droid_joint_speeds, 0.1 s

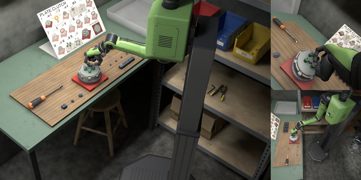R joints -5 11 106 -65 18, 459 -234 965, 0 0 -100, 97 -24 0, 0, tips 9 37 106, 26 54 108, 7 44 70, -10 41 62. Torso joints 931. Base. Camera -66 1304 2317, 13 -71 -69, -98 -21 4

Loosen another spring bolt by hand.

[0.00, 0.00, 0.00, 0.00, 0.00, 0.98, 0.034, -0.016, 0.002, -0.020, 0.016, 0.000, 0.000, 0.000, 0.000, 0.000, 0.000, 0.000, 0.000, 0.000, 0.000, 0.00]
